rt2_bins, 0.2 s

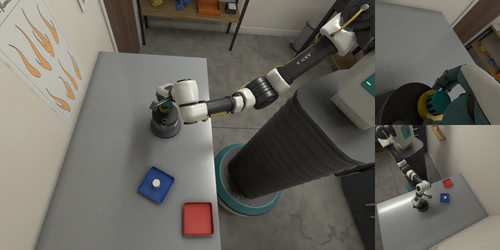R 525 -368 965, 0 0 -100, 13 -99 0, 43, tips 15 18 124, 24 76 125, 5 75 125, -9 41 57, -21 41 52. Base. Camera 681 40 1605, -27 -40 -88, -90 43 9

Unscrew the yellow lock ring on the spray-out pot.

0 128 128 128 128 128 162 181 128 128 128 128 128 128 128 128 128 128 129 127 128 128 128 128 128 128
